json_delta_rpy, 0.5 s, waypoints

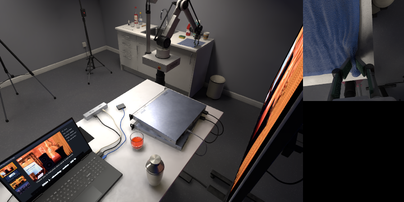R 651 -132 7, 0 0 -100, 3 -100 0, 6. Base. Camera -1659 -1207 927, 61 50 -62, 64 -77 1

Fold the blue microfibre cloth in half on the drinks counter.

{"arm": {"position": {"x": -1.1, "y": 36.0, "z": 74.0}, "rotation": {"roll": -0.3, "pitch": 0.0, "yaw": 0.0}}, "base": {"forward": -0.1, "left": 0.0, "turn_left": 0.0}}
